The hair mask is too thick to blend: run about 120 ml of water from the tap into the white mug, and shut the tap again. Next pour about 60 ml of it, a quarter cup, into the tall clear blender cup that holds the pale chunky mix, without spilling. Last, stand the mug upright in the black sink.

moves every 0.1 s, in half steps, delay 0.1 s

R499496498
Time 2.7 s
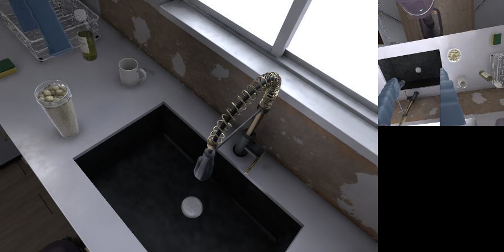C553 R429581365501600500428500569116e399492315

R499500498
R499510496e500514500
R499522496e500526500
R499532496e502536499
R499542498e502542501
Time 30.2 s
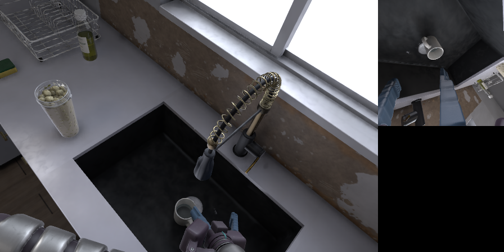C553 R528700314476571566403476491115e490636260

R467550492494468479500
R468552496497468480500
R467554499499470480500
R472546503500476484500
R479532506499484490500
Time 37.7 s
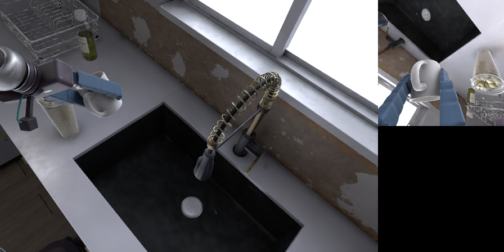C553 R447632365542580543413549493081e377538297

R411502530486498471500
R420512527487498476500
R443518519491498484500
R468516511495498491500
R488506501
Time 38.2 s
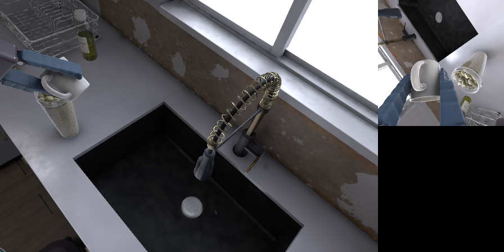C553 R425635373563570534430570486081e338557307

R497498497
R499496496
hold
hold
hold
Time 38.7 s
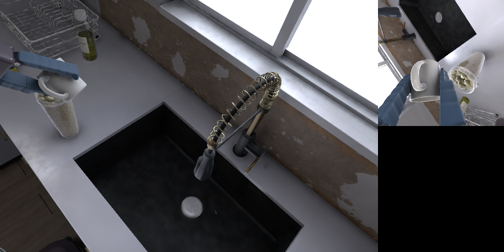C553 R424636373562570534430569485081e338557307

hold
R501496496
hold
hold
R499494496
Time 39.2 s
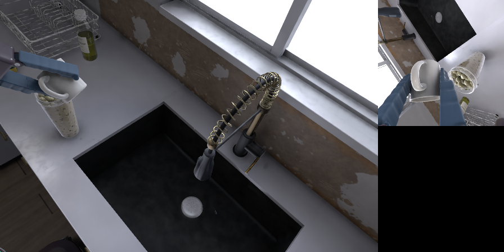C553 R424636373562570534430569485081e338557307

hold
hold
hold
hold
hold
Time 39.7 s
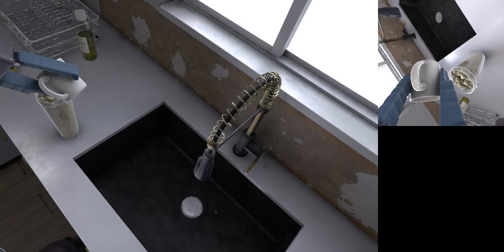C553 R424636373562570534430569485081e338557307

hold
hold
hold
hold
hold
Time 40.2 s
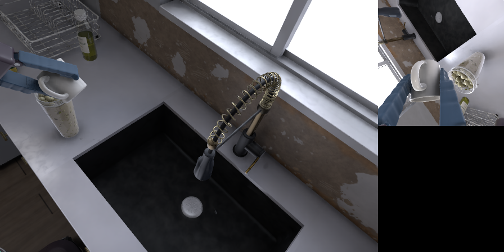C553 R424636373562570534430569485081e338557307

hold
hold
hold
hold
hold
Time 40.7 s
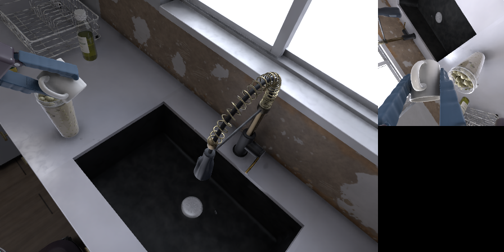C553 R424636373562570534430569485081e338557307

hold
hold
hold
hold
hold
